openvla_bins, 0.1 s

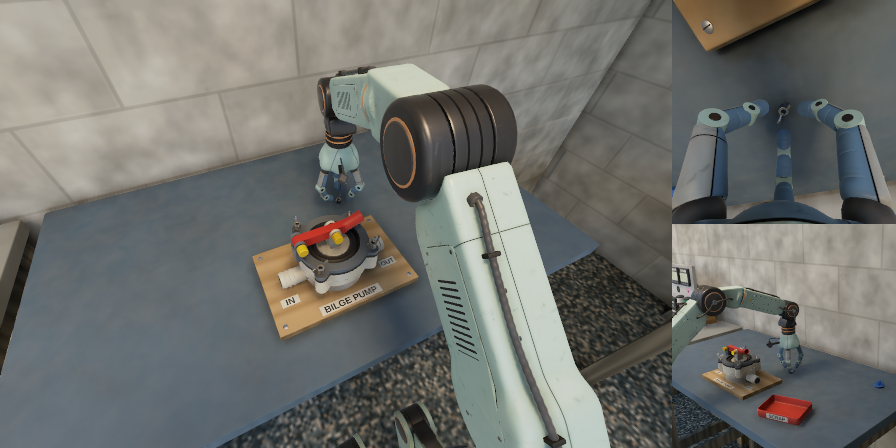R 7 -81 772, 0 68 74, -91 -31 29, 38, tips 0 -28 146, 22 13 146, -23 13 147. Base. Camera 546, 0 -68 -73

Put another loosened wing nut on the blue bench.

130 126 112 128 131 131 85 128 128 128 128 128 128 128 128 128 128 128 128
